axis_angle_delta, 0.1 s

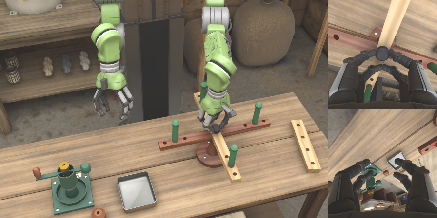R 424 -260 1002, 34 -6 -94, 58 80 16, 55, tips 19 -35 146, 18 36 147, -18 35 146, -18 -35 147. L 520 57 948, 0 0 -100, 29 -96 0, 23, tips 20 19 146, 18 -20 146, -18 -5 141, -18 5 141. Base. Camera 1383 -349 2003, -67 18 -72, 26 97 0

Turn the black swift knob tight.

right position: 0.0 0.0 0.0; gripper: 5.5; thumb: 0.0 0.0 0.0; index: 0.0 0.0 0.0; middle: 0.0 0.1 0.0; ring: 0.0 -0.1 0.0
left position: -0.1 0.2 0.0; rotation: 0.00 0.01 -1.00 6.7; gripper: 0.8; thumb: -0.1 -2.7 -1.3; index: 0.2 3.8 -2.1; middle: 0.0 2.2 -1.3; ring: 0.0 -2.2 -1.3
base: 0.0 0.0 0.0
